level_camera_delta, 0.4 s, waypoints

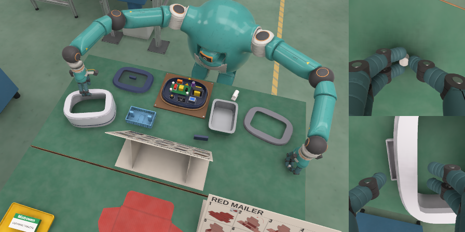R -431 985 759, 0 100 1, 8 1 -100, 51, tips 0 -35 146, 12 34 147, -12 34 147. L 537 1080 385, 0 100 0, -2 0 -100, 2, tips 0 10 146, 12 -9 146, -12 -9 147. Base. Camera 1100, 0 86 52, 100 0 0

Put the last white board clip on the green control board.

R500500500500500500499t500500500i500500500m500500500 L473449526500499500498t500497499i500503498m500503499 B500500500
